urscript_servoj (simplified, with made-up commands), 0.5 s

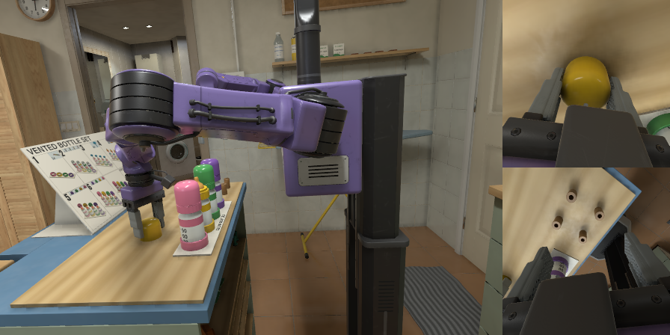R joints 146 72 55 126 73 119 -125, 381 -280 211, 0 0 -100, -72 -69 0, 94. L joints 106 32 65 100 -55 -85 59, 492 106 35, 0 0 -100, -48 -88 0, 57. Torso joints 731. Base. Camera 137 784 344, 10 -97 -23, -99 -8 -8
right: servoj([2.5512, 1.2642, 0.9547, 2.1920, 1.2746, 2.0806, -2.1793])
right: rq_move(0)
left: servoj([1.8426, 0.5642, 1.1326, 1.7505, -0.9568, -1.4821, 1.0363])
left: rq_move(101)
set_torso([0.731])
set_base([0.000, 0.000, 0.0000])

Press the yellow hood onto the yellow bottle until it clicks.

right: servoj([2.5522, 1.2649, 0.9548, 2.1927, 1.2742, 2.0814, -2.1794])
left: servoj([1.9284, 0.5741, 1.1438, 1.7688, -0.8587, -1.5441, 1.0497])
left: rq_move(129)
